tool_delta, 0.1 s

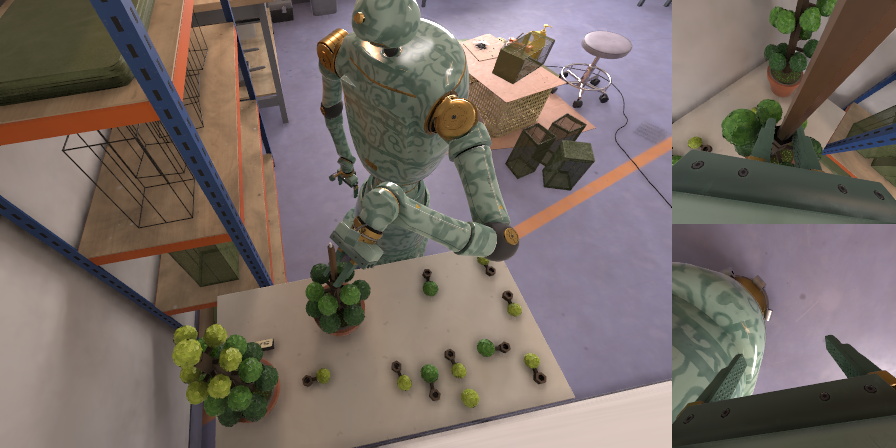R -5 1374 1135, 1 100 -1, -64 1 77, 110. L -40 715 331, -55 68 -48, -66 0 75, 24. Base. Camera 1715, -4 83 55, 100 5 0

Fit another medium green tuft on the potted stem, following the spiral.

R500500500 L487500513500500500492 B500500500
